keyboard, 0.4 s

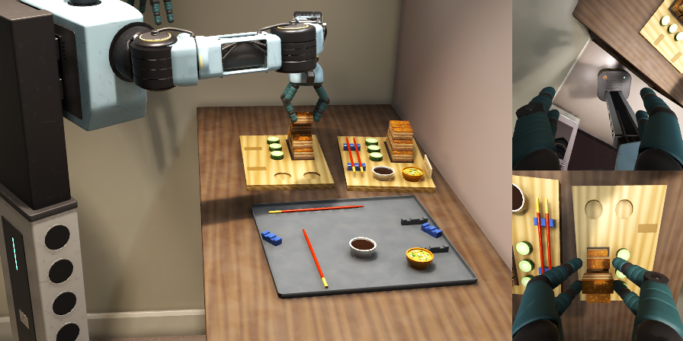R 131 660 1734, 1 100 -9, -100 0 -8, 40, tips 19 -28 131, 19 28 131, -19 29 131, -19 -29 131. L -265 454 1900, 0 100 0, 65 0 -76, 112, tips 19 66 131, 19 -66 131, -19 -66 131, -19 66 131. Base. Camera 789, 1 43 90, 100 -2 0

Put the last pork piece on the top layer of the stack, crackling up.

R> a3 f17 e1 middle 0 -1 -1 ring 0 1 0
